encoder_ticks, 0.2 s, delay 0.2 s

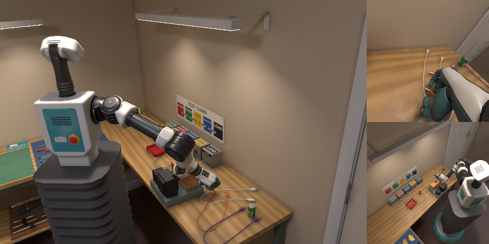R joints -57 61 103 -1 -58 158, 160 -583 36, 29 -4 -96, -22 -98 -3, 14, tips 17 26 106, 17 67 108, 6 43 74, -10 40 66, -21 39 59. Torso joints 458. Base. Camera -1110 -614 997, 90 11 -41, 9 -99 -6
1397,2738,3220,2042,1387,3846,14,17,26,106,17,67,108,6,43,74,-10,40,66,-21,39,59,458,0,0,2048

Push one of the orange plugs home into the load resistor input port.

1357,2787,3222,2043,1378,3893,7,18,31,106,18,62,108,7,44,75,-10,41,67,-21,39,59,458,0,0,2048
